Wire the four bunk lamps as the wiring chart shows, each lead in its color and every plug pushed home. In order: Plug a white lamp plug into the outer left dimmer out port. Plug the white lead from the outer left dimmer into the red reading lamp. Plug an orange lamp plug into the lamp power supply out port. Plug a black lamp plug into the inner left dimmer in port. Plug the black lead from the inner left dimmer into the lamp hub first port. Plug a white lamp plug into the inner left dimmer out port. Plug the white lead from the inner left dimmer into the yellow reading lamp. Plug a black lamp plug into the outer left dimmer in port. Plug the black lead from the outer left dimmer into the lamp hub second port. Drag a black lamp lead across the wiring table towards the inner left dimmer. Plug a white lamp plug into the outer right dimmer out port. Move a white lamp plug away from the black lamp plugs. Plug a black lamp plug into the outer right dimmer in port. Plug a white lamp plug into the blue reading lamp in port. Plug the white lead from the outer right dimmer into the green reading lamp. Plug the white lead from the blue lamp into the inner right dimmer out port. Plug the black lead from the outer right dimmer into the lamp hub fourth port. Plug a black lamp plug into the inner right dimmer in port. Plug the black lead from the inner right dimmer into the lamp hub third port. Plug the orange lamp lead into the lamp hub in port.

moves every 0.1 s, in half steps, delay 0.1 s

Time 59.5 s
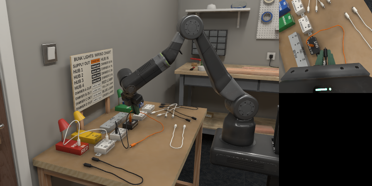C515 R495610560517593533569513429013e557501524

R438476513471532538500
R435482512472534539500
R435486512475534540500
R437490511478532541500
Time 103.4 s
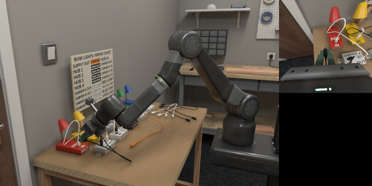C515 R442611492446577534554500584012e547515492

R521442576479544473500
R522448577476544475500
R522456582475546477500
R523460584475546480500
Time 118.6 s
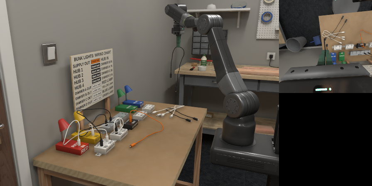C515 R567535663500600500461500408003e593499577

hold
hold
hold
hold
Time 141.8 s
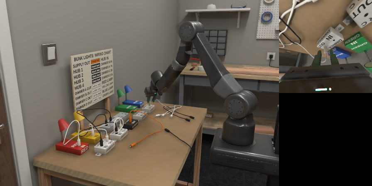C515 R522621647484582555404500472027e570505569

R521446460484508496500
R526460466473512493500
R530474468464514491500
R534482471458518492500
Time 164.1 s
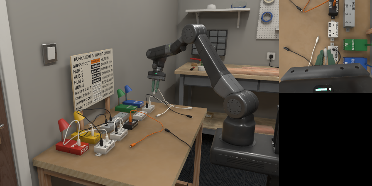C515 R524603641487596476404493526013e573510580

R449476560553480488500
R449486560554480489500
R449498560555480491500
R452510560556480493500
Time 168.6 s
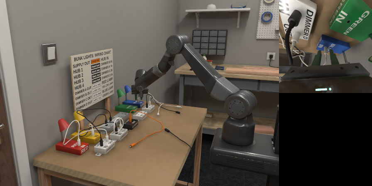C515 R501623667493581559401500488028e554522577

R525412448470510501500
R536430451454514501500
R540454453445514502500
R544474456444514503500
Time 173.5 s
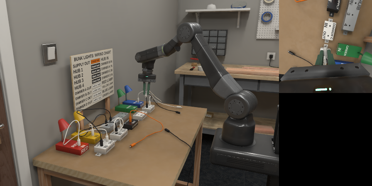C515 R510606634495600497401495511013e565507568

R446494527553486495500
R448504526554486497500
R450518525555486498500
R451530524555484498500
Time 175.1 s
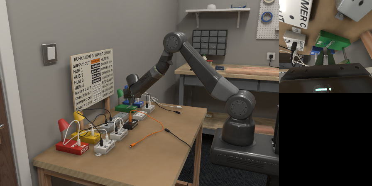C515 R489624644492575565401500488013e548519565

R503498501
hold
hold
R502498499
hold
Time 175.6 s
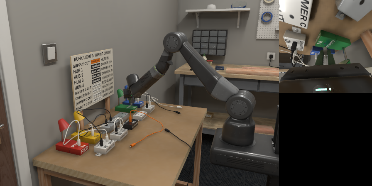C515 R489624645492575565401500488013e548519565

hold
R502504499
R502510499
R502512499
R502510499
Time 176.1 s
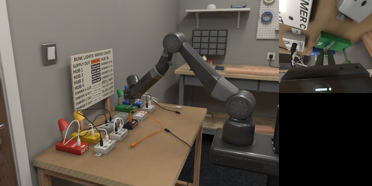C515 R489626645492575565401500488013e548521566

R502510499
R502512499
R502516499
R502518499
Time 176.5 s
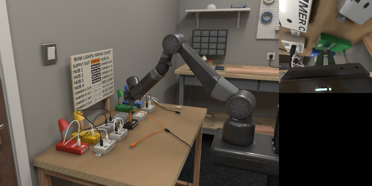C515 R489627645492575566401500488013e547522566

R502520499
R502520499
R503510501
R503504501
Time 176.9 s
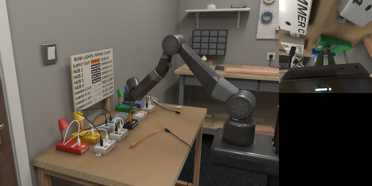C515 R489628645492574566401500488013e546522567

R503500501
R502498499
hold
hold
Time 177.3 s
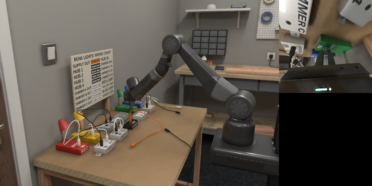C515 R489628645492575565401500488013e547522566

R502498499500500500514
hold
hold
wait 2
R502498499
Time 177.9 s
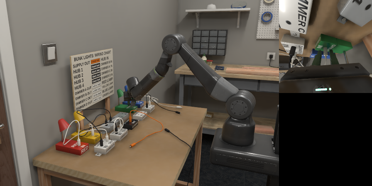C515 R489628645492575565401500488027e547522566

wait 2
R504476479
R507452461
R508422451497496499500
R513404455490492499500
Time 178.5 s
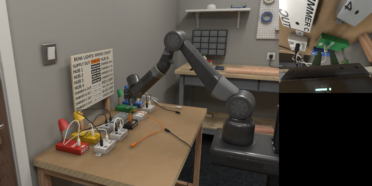C515 R490621639492575565401501488027e549518563

R527398468479484496500
R541404483467474491500
R553422499461468488500
R562442508459464485500
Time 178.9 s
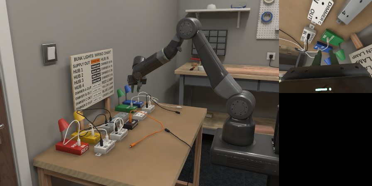C515 R497600634487586549404501473027e562503555

R567464516458462483500
R569476520458462480500
R574490524461464477500
R579500528463464476500
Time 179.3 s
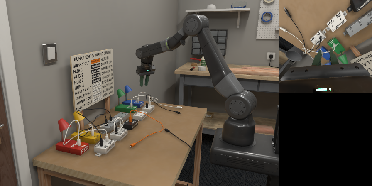C515 R513593638492599514417501444027e572500563

R581510532465464472500
R583518535466464469500
R583526535469464467500
R584534537473462465500
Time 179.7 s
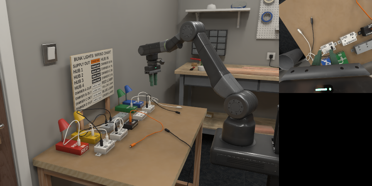C515 R528596645510599491433500425027e571507574

R584540537476462463500
R584548537477464460500
R581558536480464458500
R578568535483464459500
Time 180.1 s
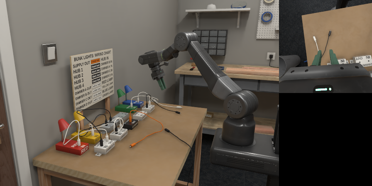C515 R549607654545587481460500408027e564524590

R570576529487466461500
R560580520492470466500
R542572513497482479500
R524554505
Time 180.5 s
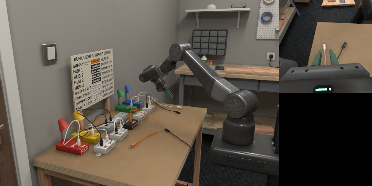C515 R561624659567572486480499402027e560537597

R512528500501498497500
R505508497502498499500
R501500497
hold
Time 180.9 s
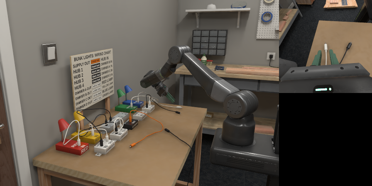C515 R563628660568572487481500402027e560539598

R503500498
R516510495
R528518493
R534526492
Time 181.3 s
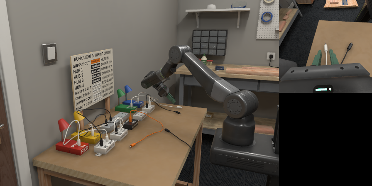C515 R566630659568572487481500402027e561538598

R532528491500498500500
R524530493
R516528495
R507518496
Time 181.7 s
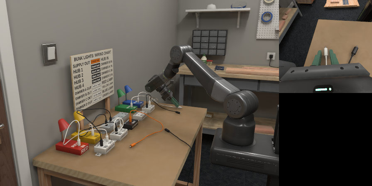C515 R571637658569572487482500402027e562539600

hold
R501498497
R502498499500500500474
hold
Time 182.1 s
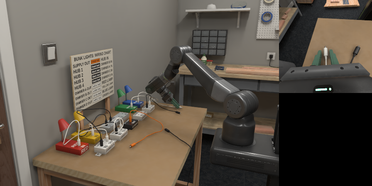C515 R571638658569572487482500402027e562539600

R501498497
hold
hold
hold
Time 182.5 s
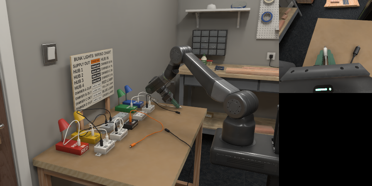C515 R571638658569572487482500402013e562539600

hold
hold
R498474497502500503500
R490446492503500510500
R476426482504500523500
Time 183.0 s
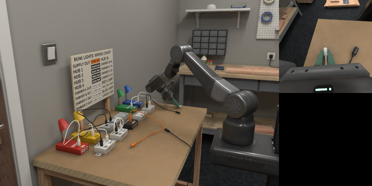C515 R570633657566574488482501402012e564534597

R459418473508502537500
R442418464508502546500
R431428457509502551500
R423440452510502552500
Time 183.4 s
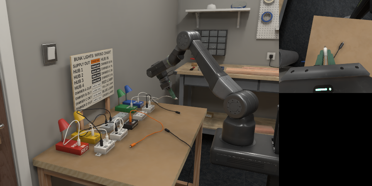C515 R558616650539592493481501402012e571514584

R420450450511502554500
R417460449511500554500
R414468448510500552500
R414476448510502552500
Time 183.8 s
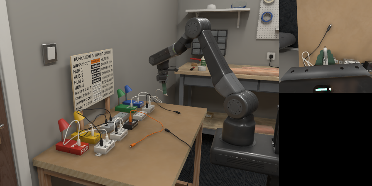C515 R540607640501600501480501402012e579500570

R414484448511502554500
R415494450512500553500
R417506449511500554500
R420520450511500554500
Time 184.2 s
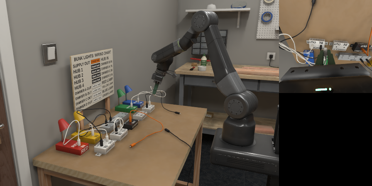C515 R523605630467594508479501402012e582495562

R427530455510502552500
R442544464509502543500
R457554474508500537500
R471556482505500525500
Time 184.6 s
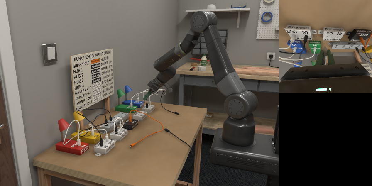C515 R508615621434574516477500403012e580497564

R486550492503500512500
R497540495
R501526497
R501512497
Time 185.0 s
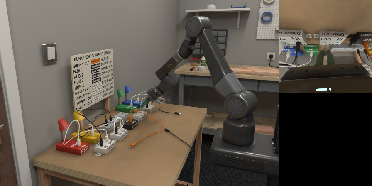C515 R506624620430570516477500403012e576502571

R501504497
hold
hold
hold
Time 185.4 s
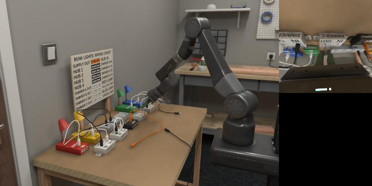C515 R506624620430570516477500403012e576502571

hold
hold
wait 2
R502502499
R500506500
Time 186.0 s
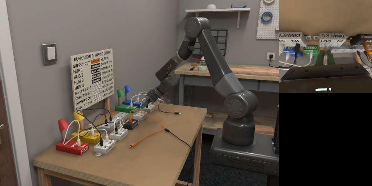C515 R506624620430570516477500403012e576502571

R499510498
R501510497
R502510499
R502512499
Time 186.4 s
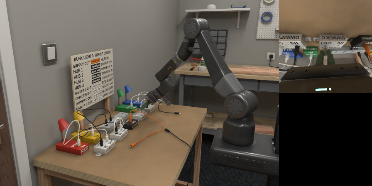C515 R505627620430570516477500403013e575504572

R502514499
R502516499
R502520499
R502520499
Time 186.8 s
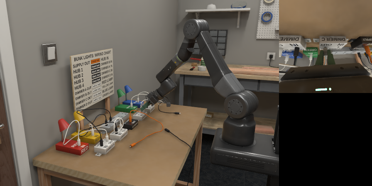C515 R505628620429569516477500403013e575505574

R502510499
R502502499
R501500497
R501498497
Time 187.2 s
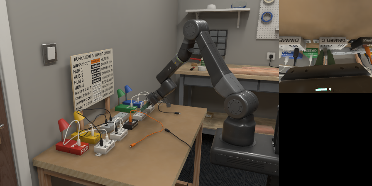C515 R505629620429569516477500403013e575505574

R502496499
hold
hold
R502498499502500499515
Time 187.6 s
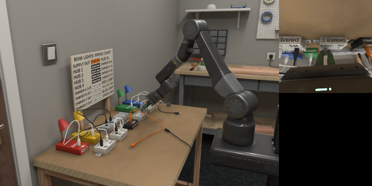C515 R505629620430570516477500403013e574505574

hold
hold
hold
hold
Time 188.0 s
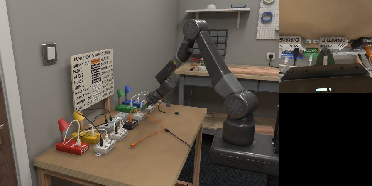C515 R505629620430570516477500403023e574505574

R501498497
R501498497
hold
hold
R519480493
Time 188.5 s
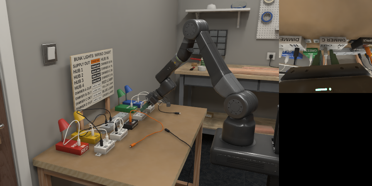C515 R505628620430570517477501403028e574505573

R540458488
R555434487498500497500
R559424486497500490500
R553432492494500478500
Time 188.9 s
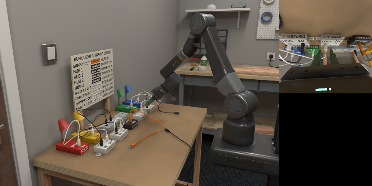C515 R516616618433572516477500403028e585495564

R545444497493500467500
R540454505490500459500
R545466511488502451500
R546480515489502446500
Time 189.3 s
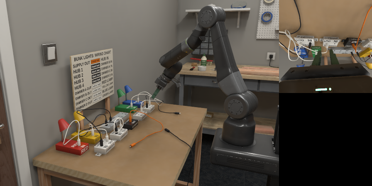C515 R526606618456589509478499403028e588490555

R545492518489502446500
R543502519489502446500
R542508520489502446500
R540514521487502445500
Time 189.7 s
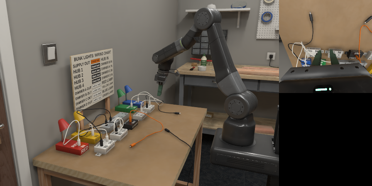C515 R535606623495600501476500403028e582494559

R539522519487502445500
R537528520488500447500
R536532518488500447500
R538538517488502447500
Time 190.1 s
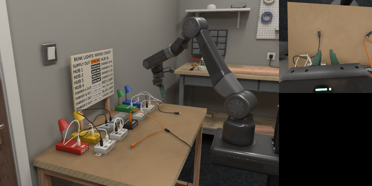C515 R543610627529595492475500403028e572502567

R538544517488502447500
R537548516487500450500
R534550510490500455500
R528548504492500466500
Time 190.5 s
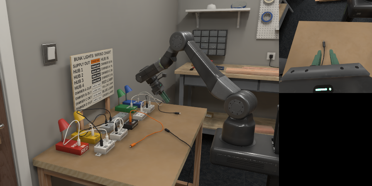C515 R550620631563576483474500403028e559519579

R522544501494500478500
R516532500498500489500
hold
hold
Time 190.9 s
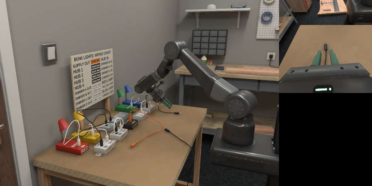C515 R554629631573565481474500403028e552531585

R501498497
hold
hold
R515508494
R531516489
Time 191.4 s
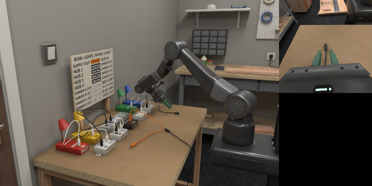C515 R556630631573565481474500403028e553531585

R538522489
R535524489
R526528489
R517528493
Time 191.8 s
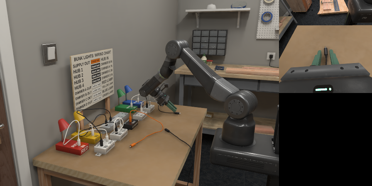C515 R562634629573565481474500403028e554530586

R508518498
hold
hold
R501498497500502500473
hold
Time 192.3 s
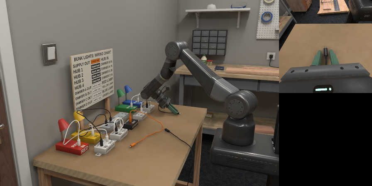C515 R564638629573565481474500403028e554532587

R501498497500500500500
hold
hold
hold
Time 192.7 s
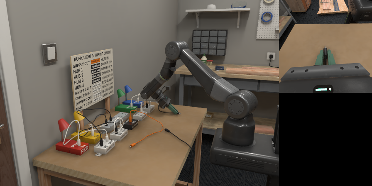C515 R564638629573565480474500403013e554532587

hold
hold
R499472498501500502500
R494442497501500506500
R478414494503498517500
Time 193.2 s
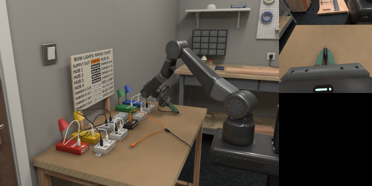C515 R563632629572567481474500403013e556527585

R463402492506496526500
R446400487508496534500
R433406484507496540500
R418414483507494544500
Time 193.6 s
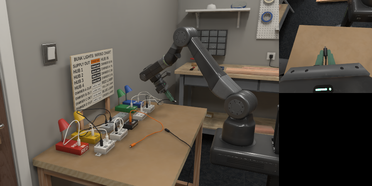C515 R552611626553583487477499403013e565510573

R408422484508494546500
R398432481509494548500
R390440478510494552500
R385452477509494555500
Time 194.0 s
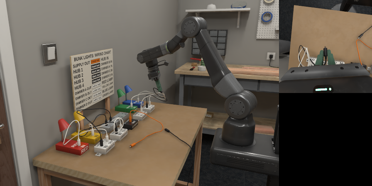C515 R529596623520598495482499402013e572500561

R383466478507494556500
R380482477507494556500
R380496477508494558500
R386516479508492558500
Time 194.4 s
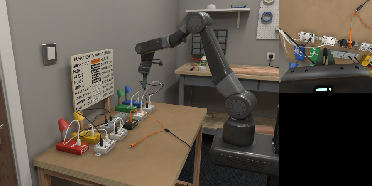C515 R503591618479598501488498401013e574496556

R391536480507492556500
R404562482507494552500
R419582485506496545500
R445596488505496536500
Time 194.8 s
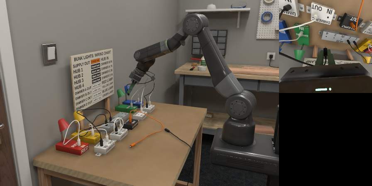C515 R481603614444583503493500400013e568500558

R466600494503498526500
R485584497501500513500
R496564498
R501540497
